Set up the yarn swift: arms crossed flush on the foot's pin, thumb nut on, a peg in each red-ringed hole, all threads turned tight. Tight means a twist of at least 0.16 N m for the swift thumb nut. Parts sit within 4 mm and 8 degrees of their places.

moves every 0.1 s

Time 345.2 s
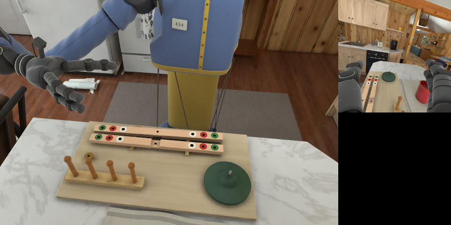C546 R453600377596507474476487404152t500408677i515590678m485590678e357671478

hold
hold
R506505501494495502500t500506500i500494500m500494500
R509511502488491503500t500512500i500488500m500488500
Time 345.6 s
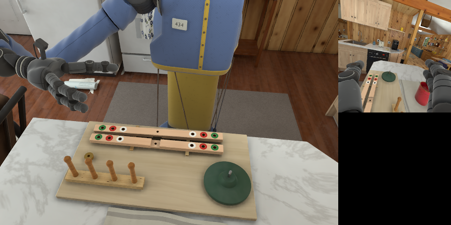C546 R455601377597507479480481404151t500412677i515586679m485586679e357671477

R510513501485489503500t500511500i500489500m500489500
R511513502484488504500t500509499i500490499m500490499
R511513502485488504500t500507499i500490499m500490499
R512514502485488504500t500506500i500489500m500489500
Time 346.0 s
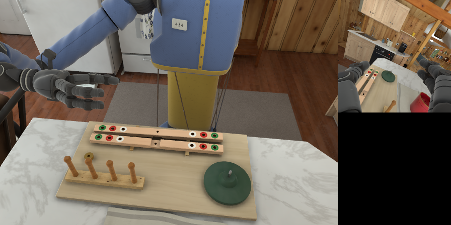C546 R458606377599508492496462408126t500424677i515573678m485573678e357667473

R512513502485489504500t500506500i500488500m500488500e489470491
R512513502485489504500t500507500i500488500m500488500e487466493
R511513503485489505500t500508500i500488500m500488500e489464490
R512513502485488504500t500508500i500488500m500488500e490461488
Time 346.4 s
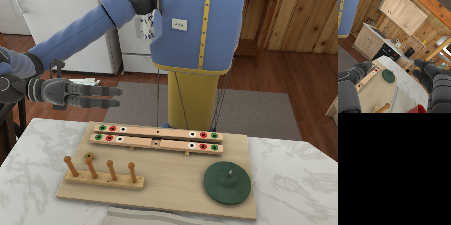C546 R463613378599514508515440421101t500433677i515557678m485557678e353656469

R511512501485489504500t500509500i500488500m500488500e492462486
R510512502485489505500t500509500i500488500m500488500e493459485
R510511502485489505500t500509500i500488500m500488500e494456485
R510510502485489504500t500509500i500488500m500488500e498461483
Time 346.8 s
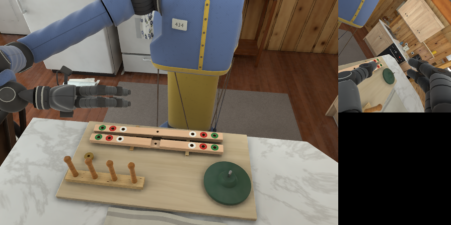C546 R467618379595522521530426440075t500444677i515542678m485542678e351640464

R511511502484489504500t500510500i500488500m500488500
R512511502484488505500t500512500i500495500m500495500e504462479
R511511502485488505500t500512500i500495500m500495500e501452482
R511510502485489505500t500512500i500496500m500496500e499446488
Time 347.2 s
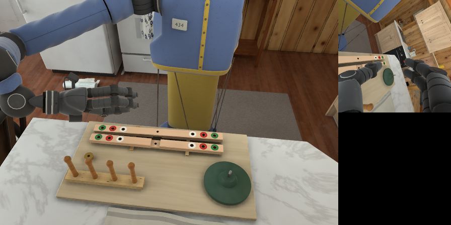C546 R470622379590531529541418461055t500457677i515534678m485534678e352626456

R511511503484489505500i500499500m500499500e500446489
R511511503484488505500t500507499i500493499m500493499e504446488
R512512502485488505500t500503500i500499500m500499500e506449487
R512512502485489504500t500506499i500496499m500496499e507453490
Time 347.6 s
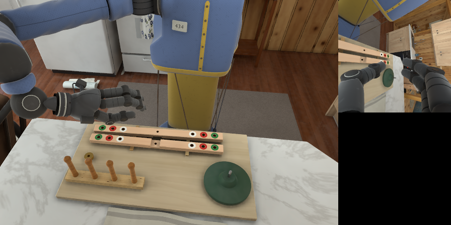C546 R475628380582545536551414492040t500466676i515529678m485529678e353605451

R511510503484489504500t500514497i500491498m500491498e509456491
R511511503484489505500t500501500i500502500m500502500e510463489
R511513503485489505500i500504501m500504501
R511511503485489504500
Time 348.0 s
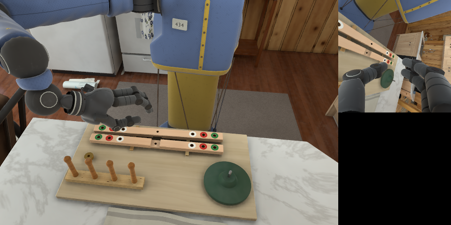C546 R478633381574556538554418516035t500470676i515528677m485528677e357591447

R510510503485489504500
R511510503484488505500
R511510503484488505500
R511509503485489504500
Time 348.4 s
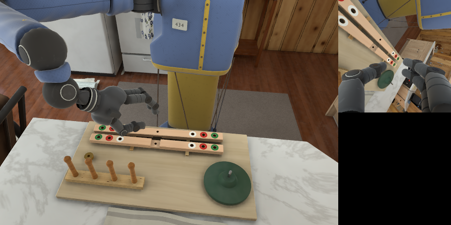C546 R482638382563569535553429546039t500468676i515530678m485530678e361584443

R510509503485489504500
R508509502485489504500
R509509503485489504500
R510510503484488504500
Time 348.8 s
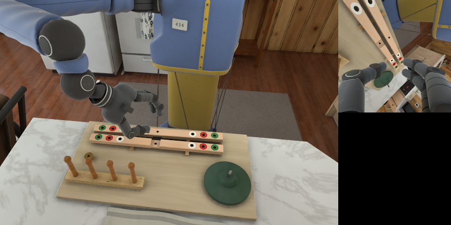C546 R485642382554579528546444569039t500468676i515530678m485530678e364579441

R513513504484488504500e506486497
R515517505485489504500
R516518505485489504500
R514517504484489504500
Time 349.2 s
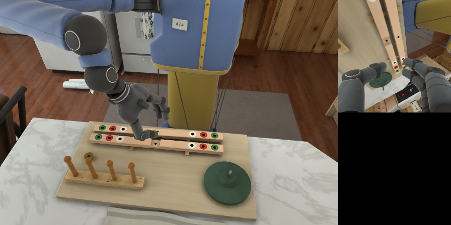C546 R491649384545587518535464586039t500468676i515530678m485530678e367576438

R513514504484489504500
R512513504485489504500
R511513504485489504500
R509514504485489504500
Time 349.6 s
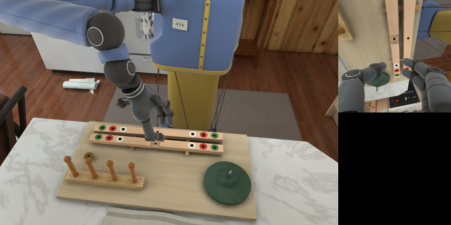C546 R495655385538592505521486597039t500468676i515530678m485530678e369574436

R508515504486490503500e501497501
R508518503489491502500e501499500
R506521502493495501500
R504523502
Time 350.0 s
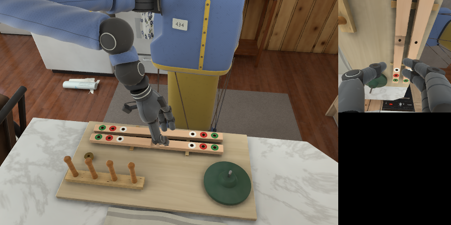C546 R497663385536593496511500599039t500468676i515530678m485530678e370575435

R502515501
R502506501
hold
hold
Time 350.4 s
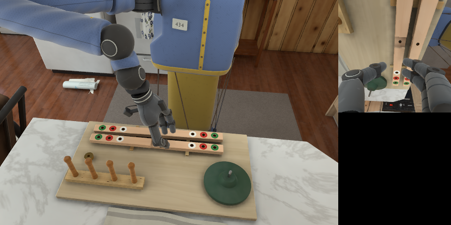C546 R497666385536593496512500599039t500468676i515530678m485530678e370577435

R501500501
hold
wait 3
R501508504
R502516506
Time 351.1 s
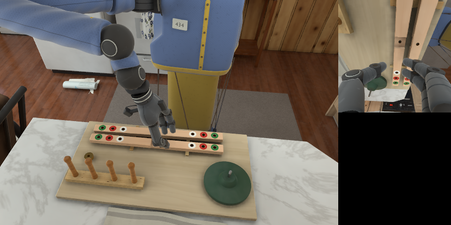C546 R497666386536593496512500599039t500468676i515530678m485530678e369578435

R502519505
R501518501500500501500
R501515500
R501511501
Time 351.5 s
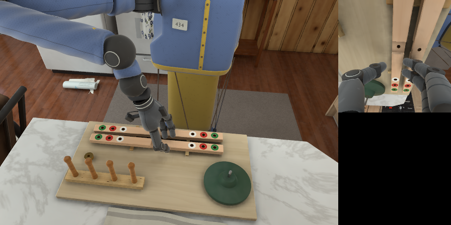C546 R497674386535593496512500599039t500468676i515530678m485530678e370582433

R501506500
R500503498
R501502498
R501501498
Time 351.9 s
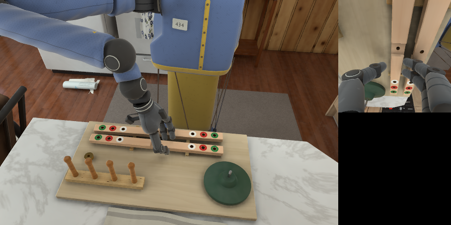C546 R497675386535593496512500599040t500468676i515531678m485530678e370583433

hold
R501500498
R501498499
R501496500e497493504
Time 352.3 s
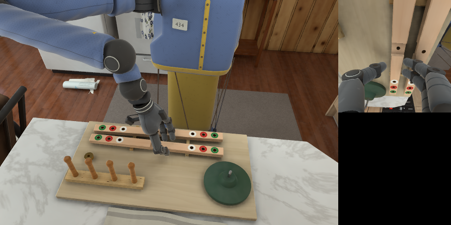C546 R497675385535593496512500599040t500468676i515531678m485530678e370583433

R501493502e497490505
R502492504
R502494504
hold
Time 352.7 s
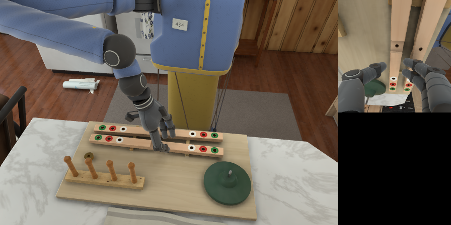C546 R497672386535593496512500599040t500468676i515531678m485530678e370581433

hold
hold
R501507501500501500500
R501512500500502500500
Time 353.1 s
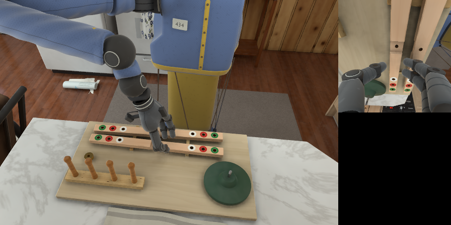C546 R497674386535593496513500599040t500468676i515531678m485530678e370581433

R500512499
R500508498
R500504494
R500502490
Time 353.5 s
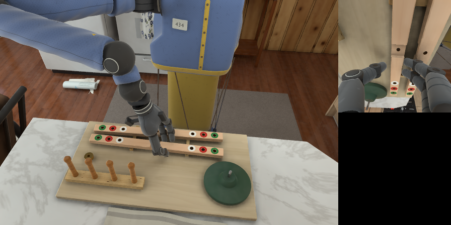C546 R497677384535593496513500599040t500468676i515531678m485530678e370584433

R500502491
R500502494
R501506498
R501510500i500498500
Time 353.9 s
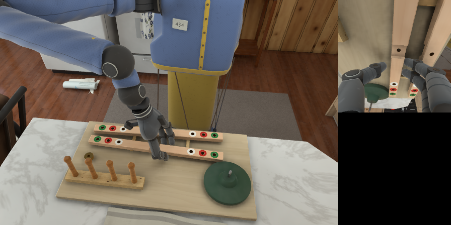C546 R497678381535593495513500599040t500468676i515531678m485530678e370585432

R501509500
Ri500499500
hold
hold
R501501501t500501500m500499500
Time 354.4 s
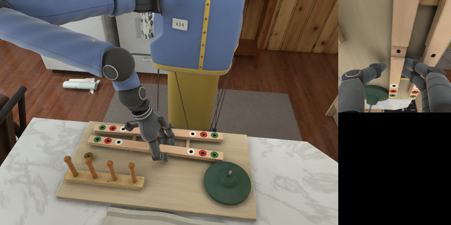C546 R497679381535593496513499599040t500468676i515531678m485531678e371586431

R501500501t500508498i500494499m500494499
Rt500516495i500487497m500487497
Rt500524491i500480494m500480494
Rt500522491i500482494m500481493
R501499501t500524491i500480494m500479493
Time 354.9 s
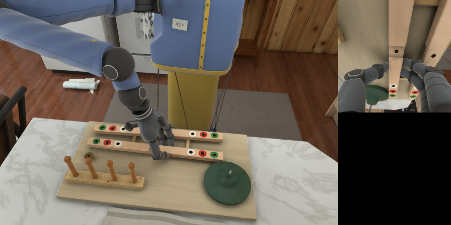C546 R497679381535593495513500599026t500476674i515525677m485525677e370586432

R501498501
R501496501
R501486501i500480493e498487505
R503474500e499480505
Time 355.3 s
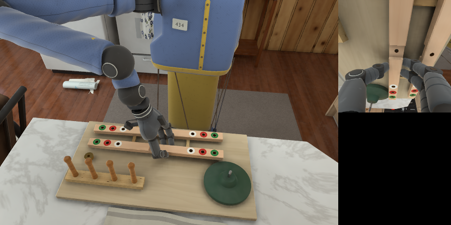C546 R496677381535593495513500599026t500477675i515525678m485525677e370584432

R509467497e506477500
R517465493e513478493
R527467487e521476486
R536469483
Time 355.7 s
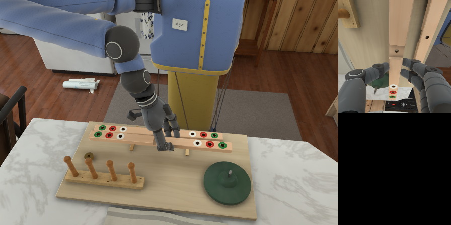C546 R503662378536593495513500599026t500477675i515525678m485525677e376575429

R542476480500499501500
R545484479500499502500
R547491478e544487471
R548496478e545489473
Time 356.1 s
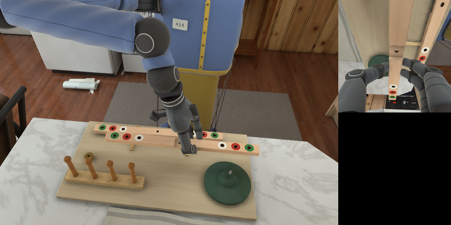C546 R518655370534594496512500599026t500477675i515525678m485525677e393569416

R547498478500500501500
R547500478
R548501477499500501500
R548502477
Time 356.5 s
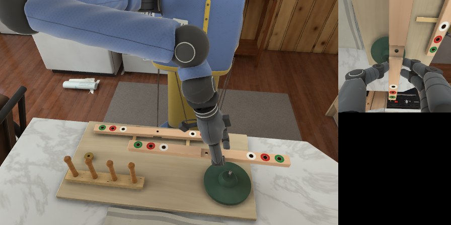C546 R540655359533594497512499599026t500477675i515525678m485525677e414567405

R544502480e545496483
R537503483499500501500e538496487
R523505489e524499492
R511508495499500500500e511502496
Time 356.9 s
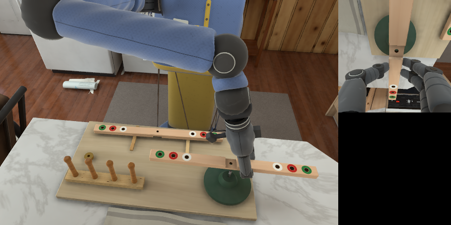C546 R556656351532595497512499599026t500477675i515525678m485525677e430567399

R503510499e502502499
R501509500e500503499
R501506501
hold
